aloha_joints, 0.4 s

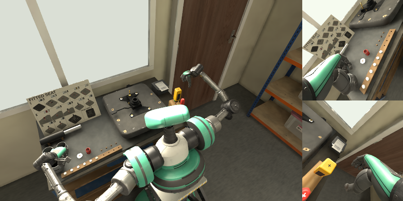R joints 106 87 -52 112 -102 95 -154, 491 -429 1015, -3 -14 -99, 99 -14 -1, 62, tips 15 9 124, 21 85 126, 4 86 125, -12 86 122, -28 87 110. L joints 85 120 -62 104 128 -67 -46, 391 521 906, 0 1 -100, -87 49 0, 10, tips 17 -29 106, 18 -65 107, 6 -43 74, -10 -40 66, -21 -39 59. Torso joints 112. Base. Camera -295 385 1914, 60 -38 -71, -52 -85 2
[1.476, 2.089, -1.080, 1.821, 2.243, -1.165, -0.808, 0.10, 0.017, -0.029, 0.106, 0.018, -0.065, 0.107, 0.006, -0.043, 0.074, -0.010, -0.040, 0.066, -0.021, -0.039, 0.059, 1.847, 1.515, -0.909, 1.954, -1.787, 1.659, -2.696, 0.65, 0.015, 0.009, 0.124, 0.021, 0.085, 0.126, 0.004, 0.086, 0.125, -0.012, 0.086, 0.122, -0.028, 0.087, 0.110, 0.112, 0.000, 0.000, 0.000]

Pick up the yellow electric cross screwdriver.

[1.476, 2.093, -1.075, 1.831, 2.240, -1.164, -0.800, 0.11, 0.017, -0.029, 0.106, 0.017, -0.065, 0.107, 0.006, -0.043, 0.073, -0.010, -0.040, 0.065, -0.022, -0.039, 0.060, 1.845, 1.523, -0.910, 1.951, -1.783, 1.651, -2.701, 0.65, 0.015, 0.008, 0.124, 0.021, 0.085, 0.126, 0.004, 0.086, 0.125, -0.012, 0.086, 0.122, -0.028, 0.090, 0.109, 0.112, 0.000, 0.068, -0.001]
